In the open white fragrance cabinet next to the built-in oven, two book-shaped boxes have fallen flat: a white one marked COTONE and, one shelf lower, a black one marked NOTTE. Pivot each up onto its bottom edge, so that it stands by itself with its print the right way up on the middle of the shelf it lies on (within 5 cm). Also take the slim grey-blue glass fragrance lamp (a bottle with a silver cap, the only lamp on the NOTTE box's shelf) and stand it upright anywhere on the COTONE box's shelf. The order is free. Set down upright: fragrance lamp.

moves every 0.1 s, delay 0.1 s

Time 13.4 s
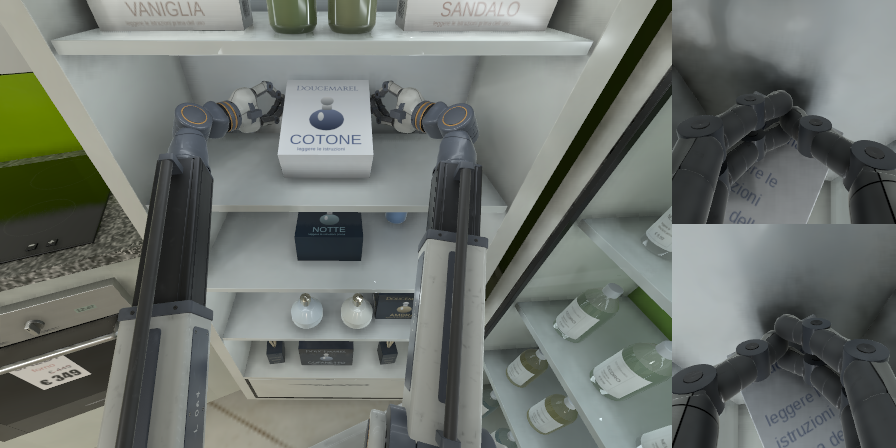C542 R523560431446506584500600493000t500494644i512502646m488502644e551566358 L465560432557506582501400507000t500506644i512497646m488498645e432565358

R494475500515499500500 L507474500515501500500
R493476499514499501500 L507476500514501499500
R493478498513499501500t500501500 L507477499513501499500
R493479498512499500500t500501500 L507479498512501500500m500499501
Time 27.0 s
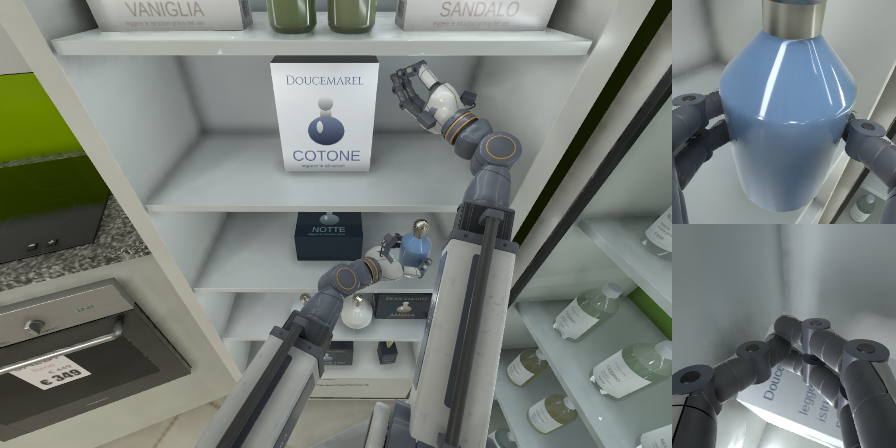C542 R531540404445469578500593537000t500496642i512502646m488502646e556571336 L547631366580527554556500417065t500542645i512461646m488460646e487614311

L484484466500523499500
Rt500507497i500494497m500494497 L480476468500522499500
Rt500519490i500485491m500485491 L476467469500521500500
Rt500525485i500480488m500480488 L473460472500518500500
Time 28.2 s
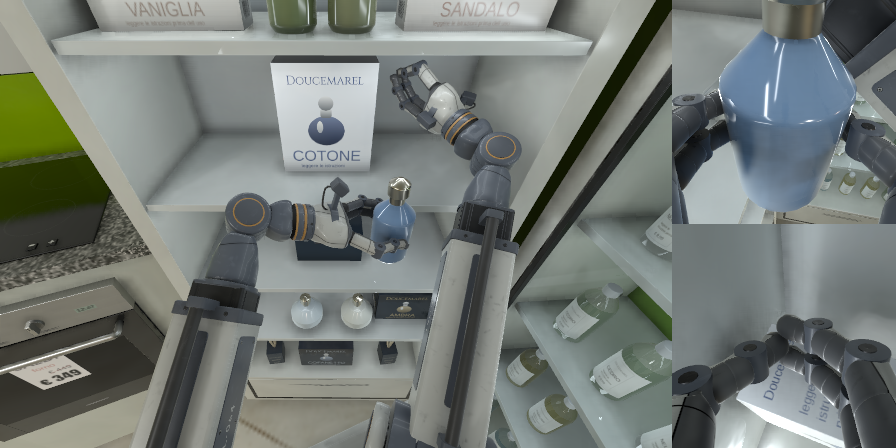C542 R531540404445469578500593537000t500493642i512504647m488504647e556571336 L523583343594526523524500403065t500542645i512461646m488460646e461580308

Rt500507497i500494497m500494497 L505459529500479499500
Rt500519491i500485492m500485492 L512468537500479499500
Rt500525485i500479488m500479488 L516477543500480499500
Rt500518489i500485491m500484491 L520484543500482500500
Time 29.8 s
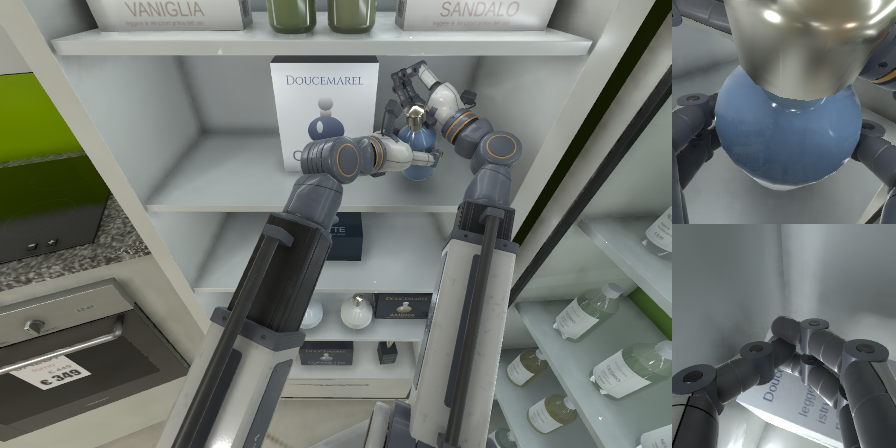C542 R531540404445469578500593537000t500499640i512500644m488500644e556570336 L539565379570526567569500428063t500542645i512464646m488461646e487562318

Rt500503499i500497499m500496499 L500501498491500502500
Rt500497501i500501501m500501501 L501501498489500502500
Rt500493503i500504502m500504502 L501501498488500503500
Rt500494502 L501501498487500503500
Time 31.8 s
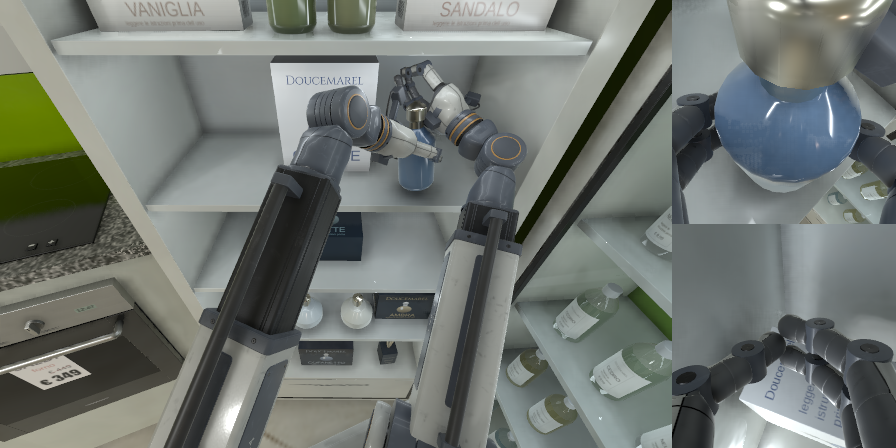C542 R533540403445469578500593537000t500493643i512504646m488504646e557571336 L539569378564553555571484432063t500542645i512463646m488460646e490549326

R508500496t500525485i500479488m500480488 L493498500505500504500
R507499496t500518489i500485491m500485491 L493498500504500504500
R506499496t500510495i500491496m500491496 L494498500504499503500
R505499497t500503498i500496498m500496498 L495498499504499502500
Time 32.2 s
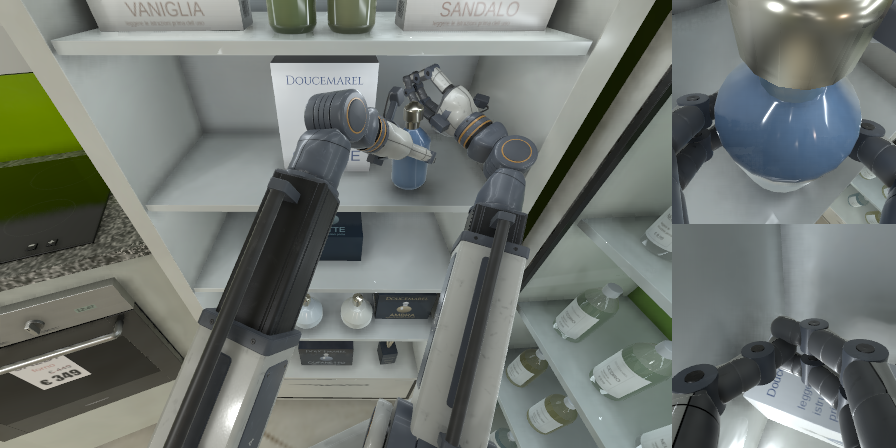C542 R537541402445469578500593537000t500499640i512500644m488500644e560571335 L536569379561553559572493431063t500542645i512463646m488460646e489549324

R504499497t500497501i500501501m500501501 L496498499503499502500
R502499498t500494502i500504502m500504502
L498498499
Rt500496502
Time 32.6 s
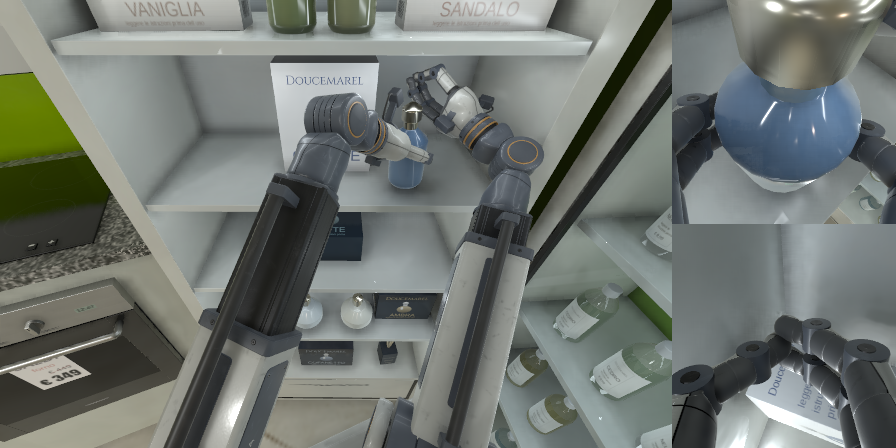C542 R538541401445469578500593537000t500496641i512502646m488503646e562571334 L535569379559552561573497432063t500542645i512463646m488460646e489550323

hold
Rt500502499i500498499m500498499
Rt500514493i500489494m500488494 L499498498499500502500
Rt500523486i500480489m500480489 L499499498497500505500
Rt500519489i500484491m500484491 L500499499496500506500
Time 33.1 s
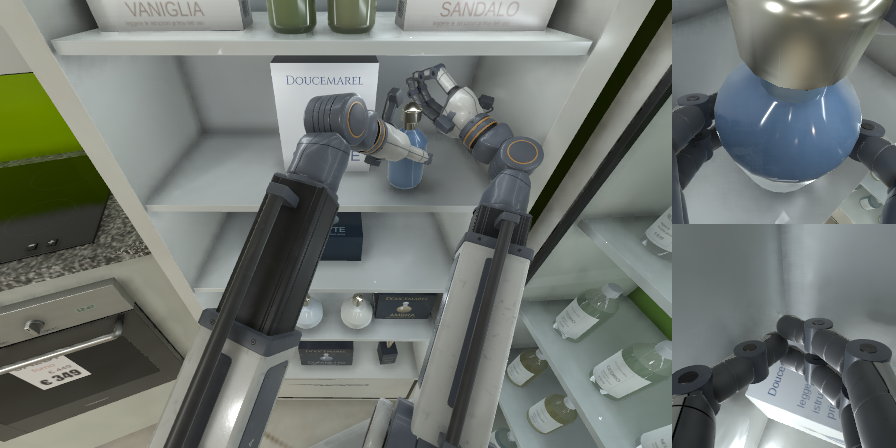C542 R538541401445469578500593537000t500495642i512503646m488503646e562571334 L535569379559553561573497432063t500542645i512463646m488460646e489550323

Rt500510494i500490495m500490495 L500500499496500505500
Rt500503498i500496498m500496498 L500501498498500504500
Rt500497501i500501500m500501500 L499502498
Rt500494503i500504502m500504502 L499503498
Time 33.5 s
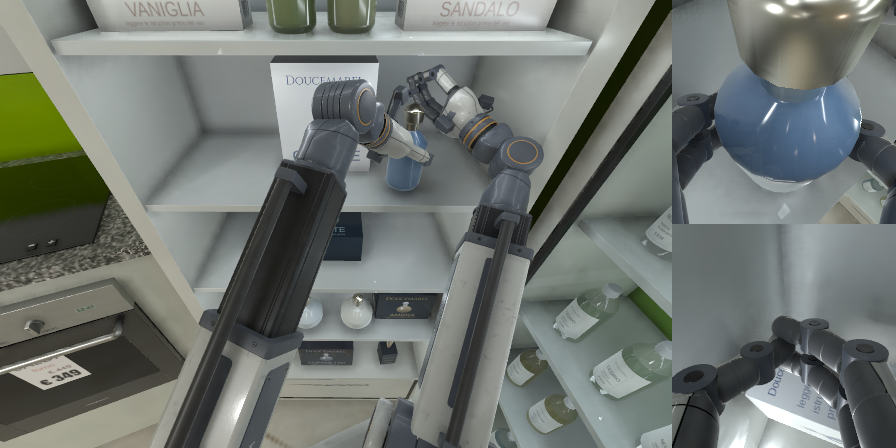C542 R538541401445469578500593537000t500498641i512501645m488501645e562571334 L535570379554560558573500432063t500542645i512463646m488460646e492547325

Rt500494502 L499503499
L499503499
Rt500497501 L499503498
Rt500507497i500494497m500494497 L499503498
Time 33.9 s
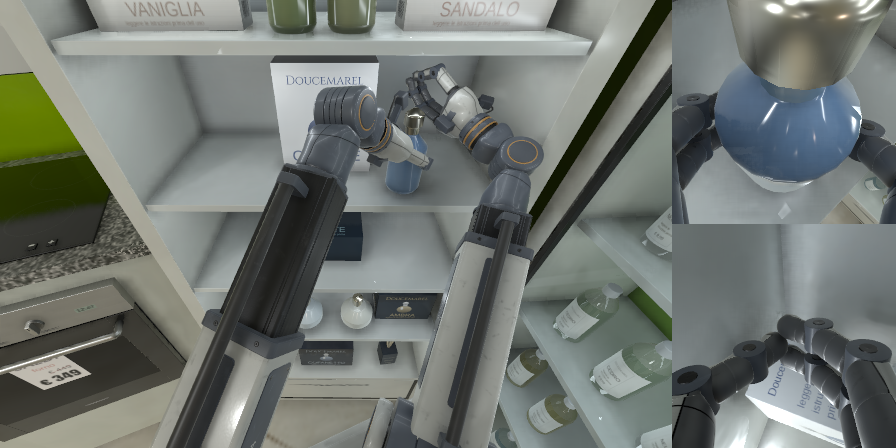C542 R538541401445469578500593537000t500493643i512504647m488504647e562571334 L535572379554560558573500432063t500542645i512463646m488460646e492548325

Rt500519491i500485492m500485492 L499497498
Rt500525485i500480488m500480488 L499497498
Rt500521486
hold
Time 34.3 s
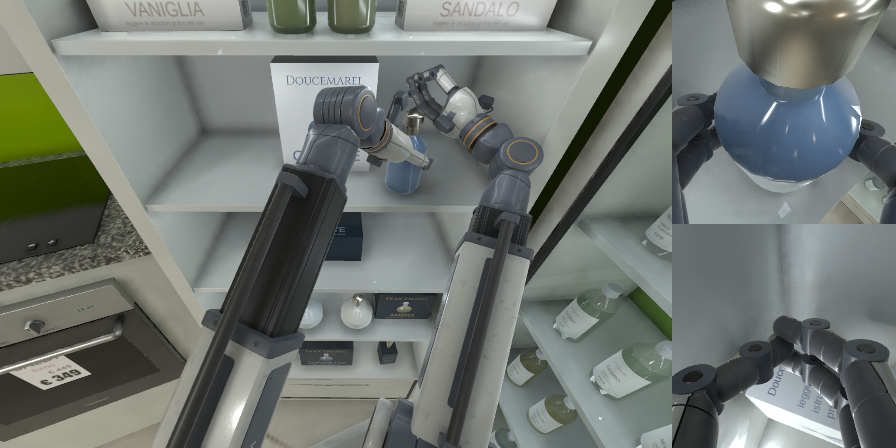C542 R538541401445469578500593537000t500499641i512501645m488500645e562571334 L535572379554561558573500432063t500542645i512463646m488460646e492548325

Rt500516488i500484491m500484491
Ri500485491m500485491
Rt500511492i500489494m500489494 L499499499t500486498i500510499m500512499
Rt500505496i500494497m500494497 Lt500501500i500501500m500501500
Rt500499499i500499500m500499500 Lt500502500i500499500m500499500
Rt500494502i500504502m500504502 Lt500502500i500498500m500498500
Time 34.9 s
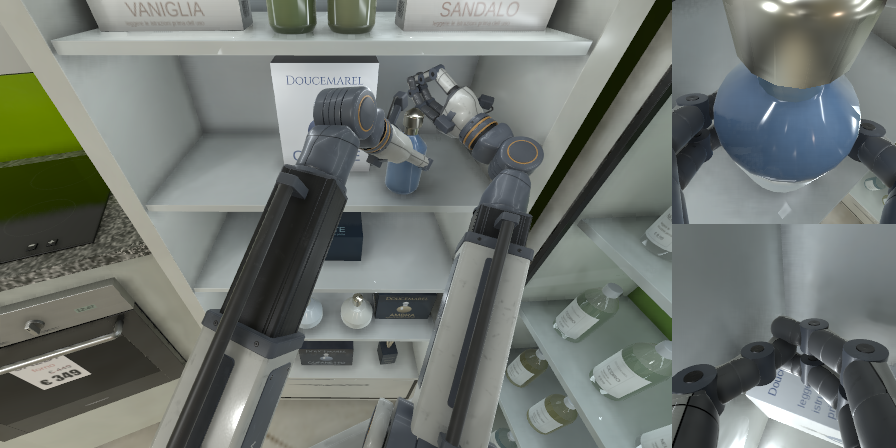C542 R538541401445469578500593537000t500499640i512500644m488500644e562571334 L535572379554560558573500432065t500543645i512462647m488460647e492548325

Rt500493503i500505503m500505503 Lt500503500i500497500m500497500
Rm500505502 Lt500507500i500490500m500492500
Li500490500
Rt500503499i500497498m500497498 Lt500503500i500493500m500496500
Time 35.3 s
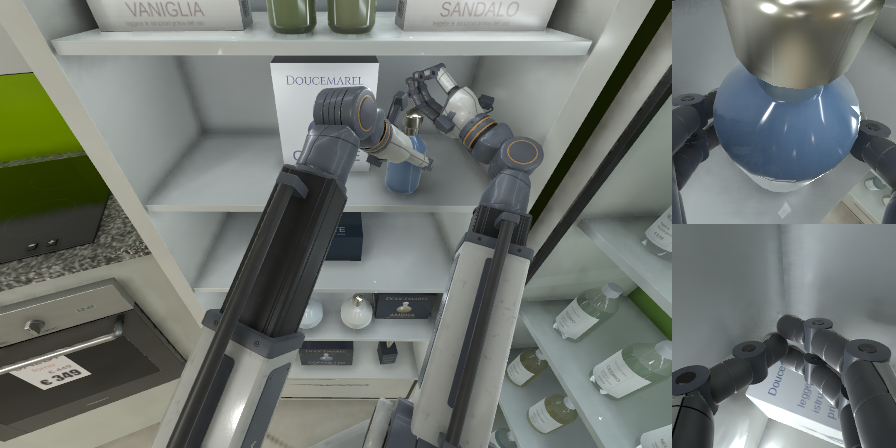C542 R538541401445469578500593537000t500493642i512504647m488504647e562571334 L535572379554561558573500432073t500547645i512458647m488455647e492548325

Rt500515492i500487493m500487493
Rt500525486i500480488m500479488
R501498497500501500500t500520488i500483490m500483490 L497496496t500507500i500492500m500492500
R505496493500503499500t500511494i500490495m500490495 L494492492t500508500
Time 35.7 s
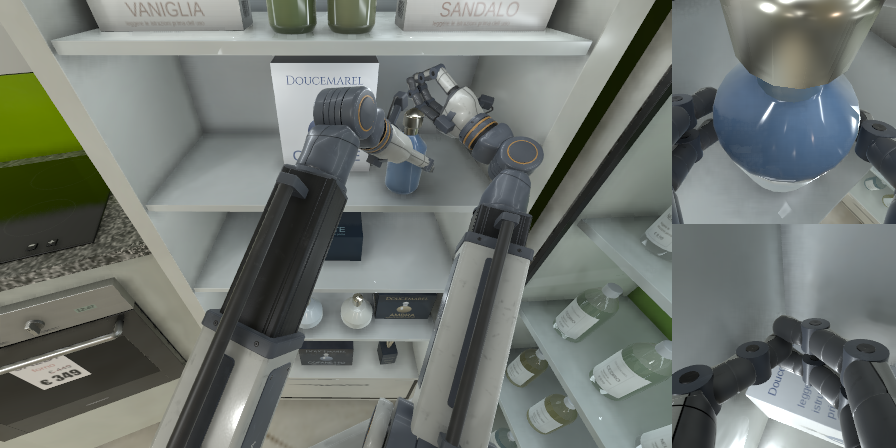C542 R538541401445469578500593537000t500498640i512500645m488500644e562571334 L535572379554561558573500432082t500550645i512451647m488451647e492548325

R509495487500504498500t500504498i500495498m500495498 L489487487
R513495481501505498500t500498500i500500501m500500501 L484482483500500499500
R514496473500502497500t500493503i500504502m500504502 L478482478497498496500t500490500i500504500m500504500
R513497464498497496500 L470488474494495491500t500491500
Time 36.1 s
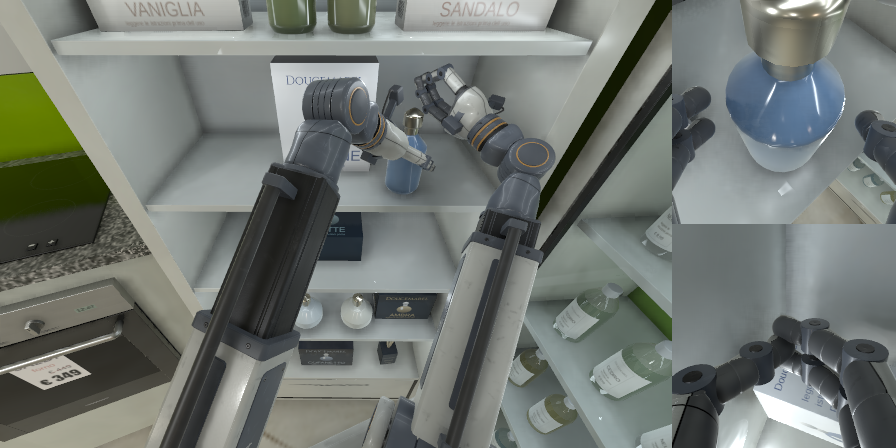C542 R542540397449470581504593537000t500498640i512501646m488501645e563570329 L531567375554560558573500432097t500558645i512444647m488444647e488545321

R509497458497492496500t500495502i500503501m500503501 L465494474491492486500t500495500i500504500m500504500
R502497458496488497500 L465498476489490482500i500504500m500504500
R496497460495486498500t500503499i500497498m500497498 L467500479488489480500i500504500m500504500
R492498462494485499500t500515492i500487493m500487493 L469500480488489480500t500499500i500504500m500505500
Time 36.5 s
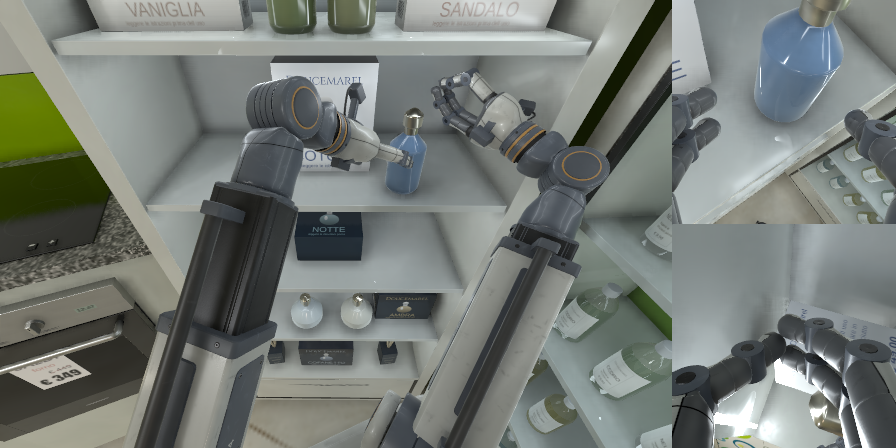C542 R546539381441476577505594533000t500492643i512504647m488504647e569568318 L518564365559557557578478441085t500550645i512448647m488449647e475546312

R492498462492486500500t500525485i500480488m500480488 L470499481488489480500t500498500i500505500m500505500
R494497462489488501500t500521488i500483490m500483490 L470499482488489480500t500497500i500505500m500505500
R498495465488491502500t500512494i500490495m500489495 L472499483489490481500t500497500i500505500m500505500
R501492468489495503500t500504498i500495498m500495498 L475499484490491483500t500497500i500505500m500505500
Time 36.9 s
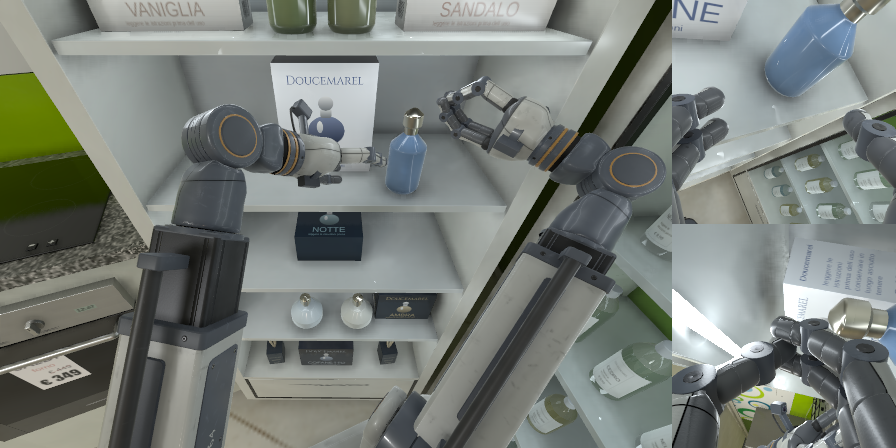C542 R543539365428484567500597523000t500500640i512500644m488500644e573564311 L505564357565549558575447461077t500549645i512454647m488454647e461551303

R504491472491498503500t500499500i500499500m500499500 L478499486491492486500t500497500i500505500m500505500
R507491477493500502500t500493503i500504502m500504502 L481498488493493488500t500497500i500505500m500505500
R509492481495501502500 L484498489494494490500t500497500i500505500m500505500
R509494484496501501500t500495502 L487498490495495492500t500495500i500505500m500505500
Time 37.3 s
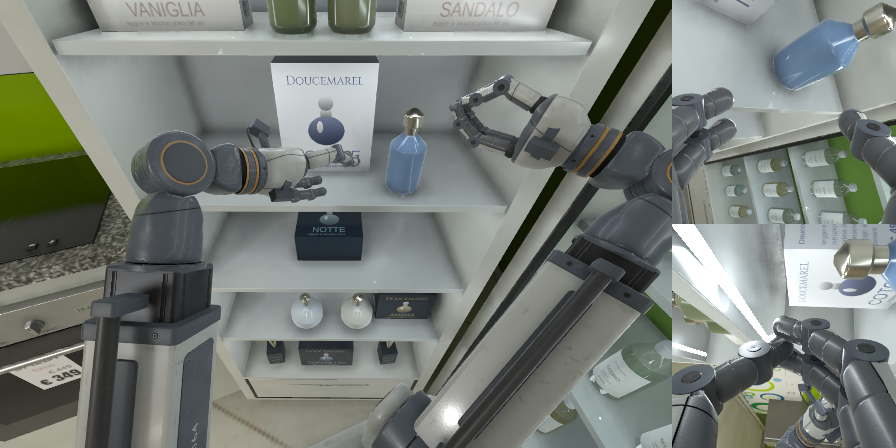C542 R545536354426491566496600509000t500497641i512502646m488502646e576558302 L496564352568542560565427477068t500545645i512460647m488460647e453555296

R506496488 L490498493496497494500t500495500i500505500m500505500
R503497494499500500500 L495498496t500495500i500505500m500505500
Rt500510496i500492496m500492496 Lt500495500i500505500m500505500
Rt500520489i500483491m500483491 L500499500t500495500i500505500m500505500
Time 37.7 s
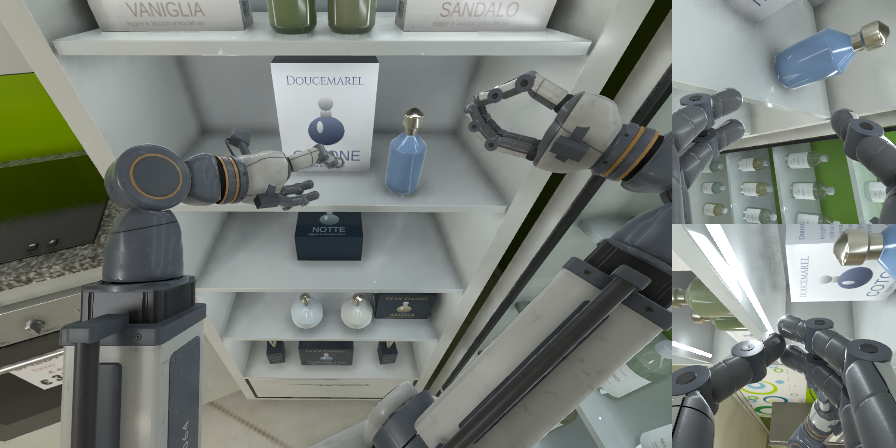C542 R548535349427493568495600505000t500492643i512504647m488504647e578556298 L492563349568539561559421485057t500540645i512465647m488466647e449557293

Rt500524485i500480488m500480488 Lt500495500i500505500m500505500
Rt500516490i500486492m500486492 Lt500495500i500505500m500505500
Rt500508495i500492496m500492496 Lt500495500i500506500m500506500
Rt500502499i500498499m500497499 L499500500t500495500i500506500m500505500
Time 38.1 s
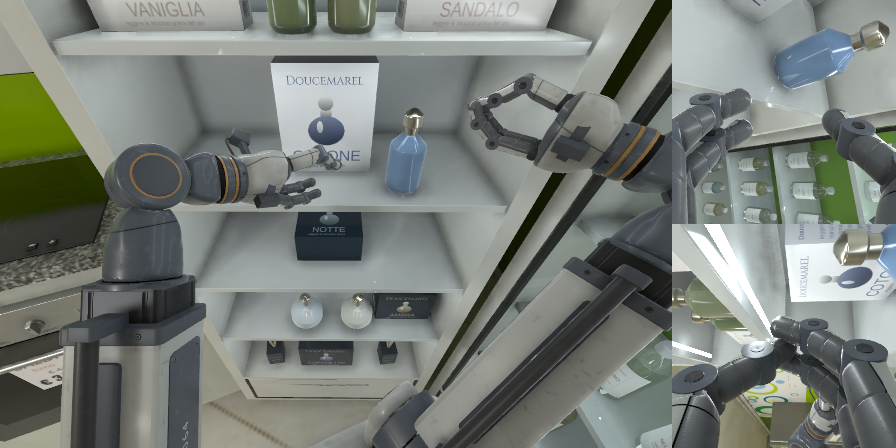C542 R548535349427493568495600505000t500499640i512500644m488500644e578556298 L492563349568539561559421485046t500534645i512471647m488471647e450557293

Rt500496501i500502501m500502501 Lt500495500i500506500m500505500
Rt500494503i500504502m500504502 Lt500495500i500506500m500505500
Rt500494502 L500499499t500495500i500506500m500505500
Rm500503501 Lt500495500i500506500m500506500
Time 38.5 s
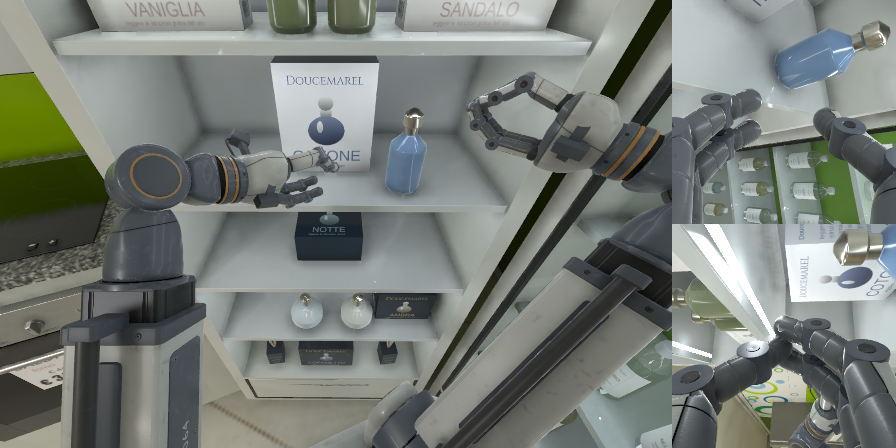C542 R548535349427493568495600505000t500496641i512502646m488502646e578556298 L492564349568539561559421485033t500528645i512478647m488478647e449557293

Lt500495500i500506500m500506500
Rt500505498i500496498m500496498 Lt500495500i500506500m500506500
Rt500517492i500487493m500486493 Lt500495500i500506500m500506500
Rt500525485i500479488m500479488 Lt500495500i500506500m500506500
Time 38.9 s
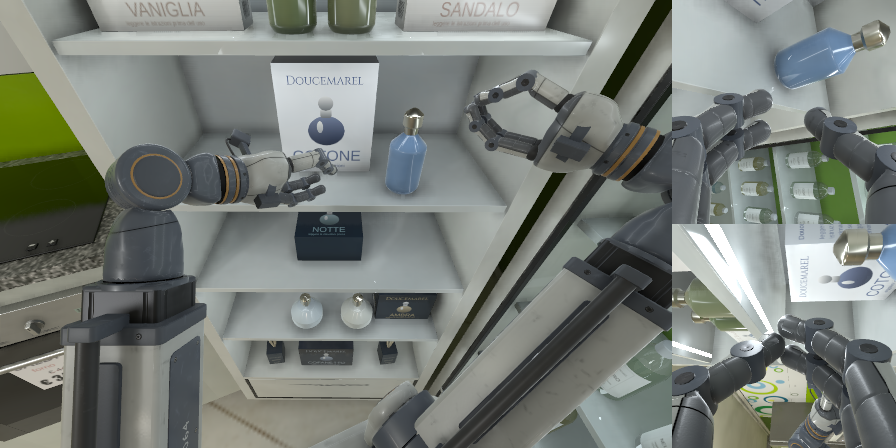C542 R548535349427493568495600505000t500493642i512504646m488504646e578556298 L492564349568539561559421485020t500522645i512485647m488484647e450557293

Rt500519488i500483490m500483490 Lt500495500i500506500m500506500
R499500499t500511494i500490494m500490494 L499501500t500495500i500506500m500506500
R499503499t500504498i500495498m500495498e500505500 L499504500t500495500i500506500m500506500e500504500
R499508500t500498501i500500501m500500501e500509500 L499507499t500495500e500508500
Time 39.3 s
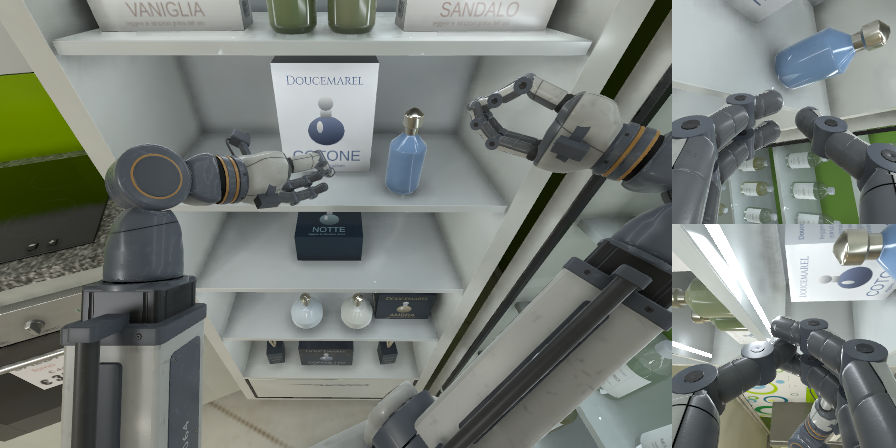C542 R548535349427493568495600505000t500499640i512500644m488500644e578556298 L492564349568539561559421485007t500516645i512492647m488491647e450557293

R500512500t500493503i500504502m500504502e500513500 L500511499t500495500e501512500
R500515500t500494502e500516500 L500515499t500495500e501516500
R499518499e500520500 L500519500t500495500e500520500
R499522499e500523500 L499522500t500499499i500501499m500502499e500523500
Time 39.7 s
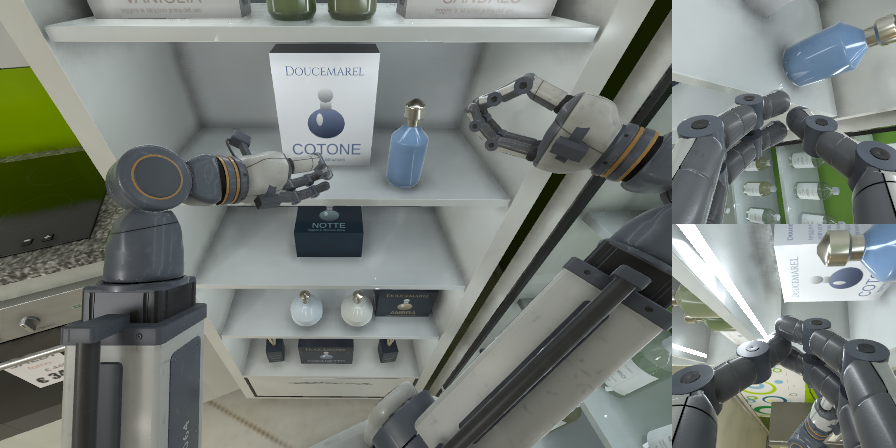C542 R554538350427493568495600505000t500496642i512503646m488503646e584559299 L498567349568539561559421485000t500510646i512496647m488495647e456560294

R499525499t500499501i500500499m500500499e500526500 L499525499t500493497i500506497m500507497e500526499
R500528499t500512495i500490495m500490495e500529500 L499529499t500485491i500513493m500513493e500529499
R500527499t500522488i500482490m500482490e500527500 L500527499t500477487i500518490m500518490e500527499
R499522500t500523485i500480489m500480489e500522500 L500522500t500484491i500513493m500513493e500522499
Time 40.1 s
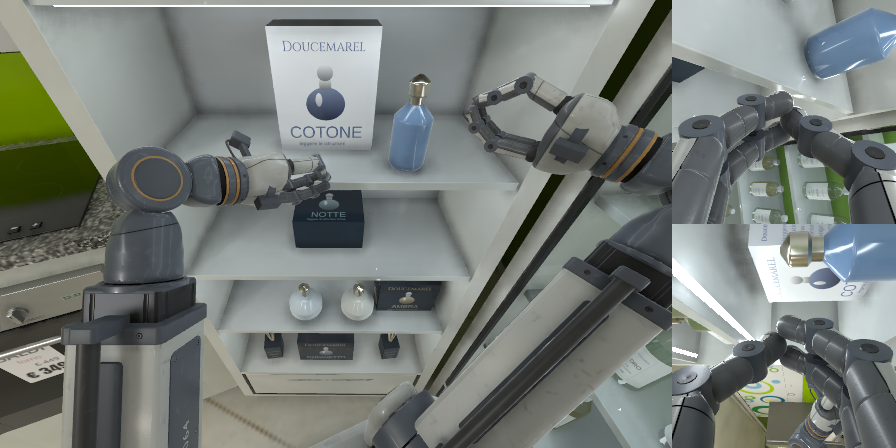C543 R552539350426493567495600505000t500494642i512503646m488503646e582560300 L496568350568539562559421485000t500505644i512499646m488499645e454561293

R499516500t500516489i500486492m500486492e500517500 L500516500t500491496i500507497m500507497e500516500
R499514500t500509495i500492496m500492496e500515500 L499514499t500499499i500501499m500502499e500515500
R500515499t500502498i500497498m500497498e501516500 L499515499t500503501i500498501m500498501e500516500
R500515499t500497501i500502501m500502501e500517500 L499515499t500502500e500516500
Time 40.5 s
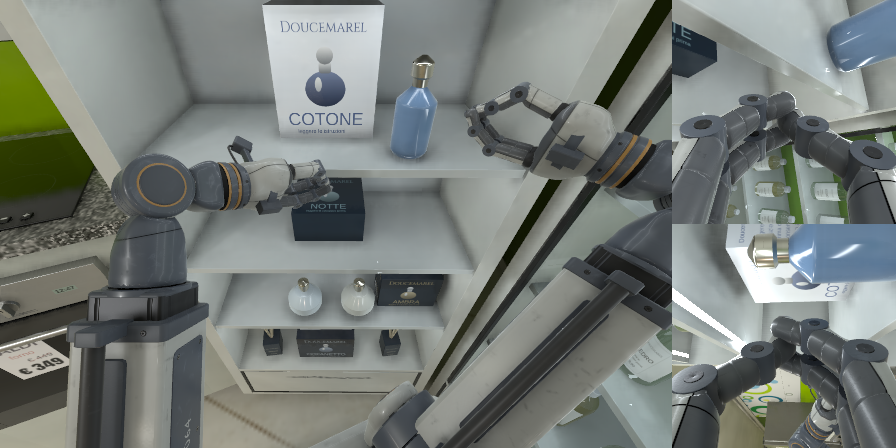C543 R550540348426493567495600505000t500499640i512500645m488500644e580562297 L495569348568539562559421485000t500505644i512499646m488499645e452562292

R499518499t500494502i500504502m500504502e500519500 L500518500e500519500
R499521499e500522500 L500521500e500522500
R499521500e500522500 L499521499e500522500
R500519500e500521500 L499520499e500520499
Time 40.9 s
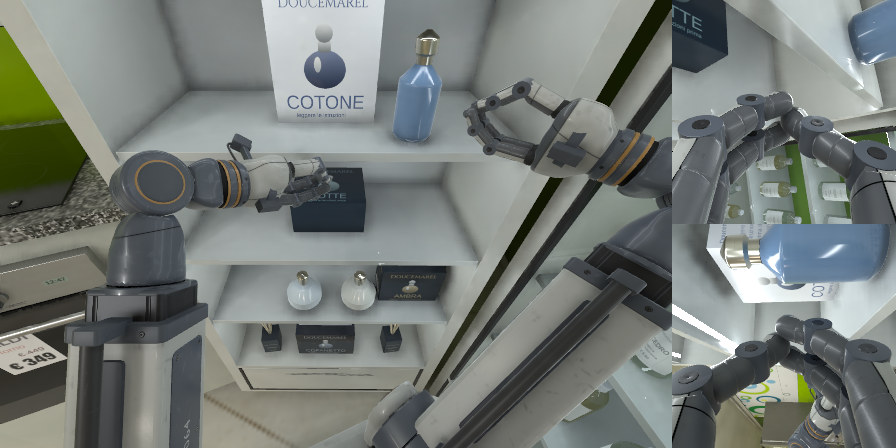C542 R552540344427493568495600505000t500494642i512504646m488504646e581561293 L496569344569539561559421485000t500507644i512498646m488498646e454562288

R500521499t500507497i500494497m500494497e500522500 L499521499e500521500
R500519499t500518491i500485492m500485492e500521500 L500519500e501520500
R499518499t500524485i500479488m500479488e500520500 L500518500t500499500m500501500e500519500
R499520500t500518489i500485491m500485491e500521500 L500520499i500501499e500521500
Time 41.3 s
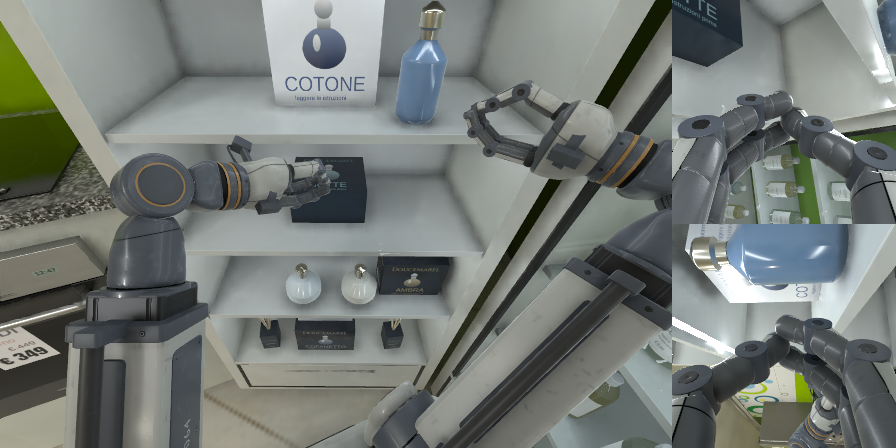C543 R549540349426493567495600505000t500496641i512502645m488502645e579561299 L494569349568539562559421485000t500507644i512498646m488498646e451562293

R499522500t500509494i500491495m500491495e500523500 L499522499e500523499
R500523500t500503498i500497498m500497498e500524500 L499523500e500523500
R500523499t500497501i500501501m500501501e500524500 L499523500i500501500e500523500
R499522499t500493503i500504502m500504502e500523500 L500522499e500523500
